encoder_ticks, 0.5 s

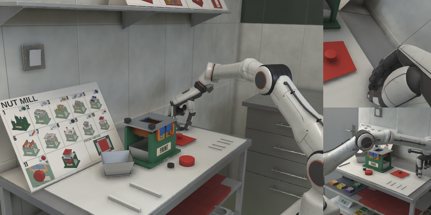R joints 24 50 51 15 77 -98, 797 -182 30, 1 0 -100, 76 65 1, 18, tips 21 43 177, 34 82 179, 9 84 179, -14 57 94, -30 56 85. Torso joints 408. Base. Camera -190 907 530, 69 -67 -27, -69 -72 2
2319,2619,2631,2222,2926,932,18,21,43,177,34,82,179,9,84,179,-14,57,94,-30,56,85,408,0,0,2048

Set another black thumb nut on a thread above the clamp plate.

2315,2591,2649,2217,2938,929,2,22,56,174,33,80,177,9,77,176,-14,57,87,-29,57,78,408,0,0,2048
